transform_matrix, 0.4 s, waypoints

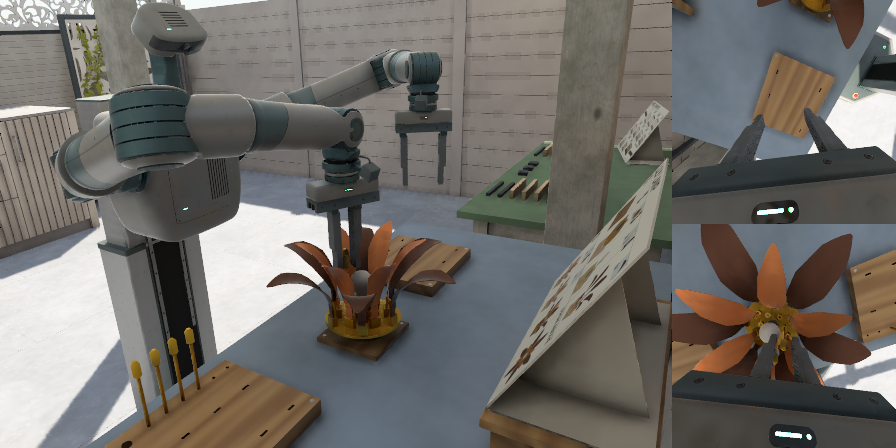R 539 -30 172, 0 0 -100, -50 -87 0, 26. L 536 328 246, 0 0 -100, -87 -50 0, 73. Base. Camera 1031 -770 578, -53 77 -34, 83 55 -5
right matrix: 0.866 -0.500 0.004 0.539 -0.500 -0.866 -0.002 -0.030 0.004 0.000 -1.000 0.172; gripper: 0.026
left matrix: 0.497 -0.868 0.002 0.536 -0.868 -0.497 -0.002 0.328 0.003 -0.001 -1.000 0.246; gripper: 0.073
base: 0.000 0.000 0.000

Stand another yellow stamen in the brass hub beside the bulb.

right matrix: 0.866 -0.500 0.004 0.539 -0.500 -0.866 -0.002 -0.030 0.004 0.000 -1.000 0.198
left matrix: 0.497 -0.868 0.003 0.536 -0.868 -0.497 -0.001 0.327 0.002 -0.002 -1.000 0.246
